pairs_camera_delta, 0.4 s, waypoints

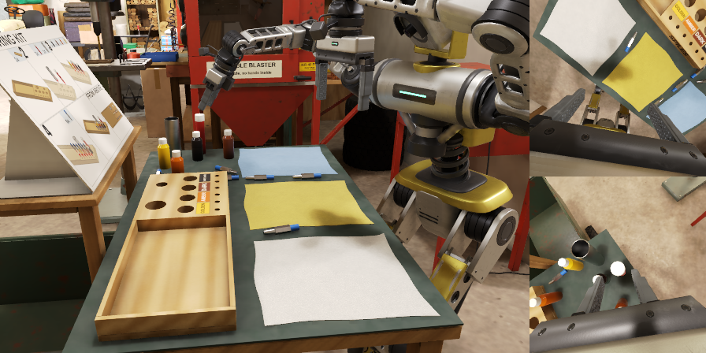R -182 -226 1333, -47 76 45, 27 -36 89, 48. L 153 -155 856, 1 93 37, -55 -31 77, 110. Base. Camera 453, -1 -93 -37

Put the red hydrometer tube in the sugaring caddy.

R: position x=-32 y=+53 z=+33 rotation rx=+0.2 ry=+0.0 rz=+0.1 | L: position x=+0 y=+0 z=+0 | base forward=+0 left=+0 turn_left=+0.0
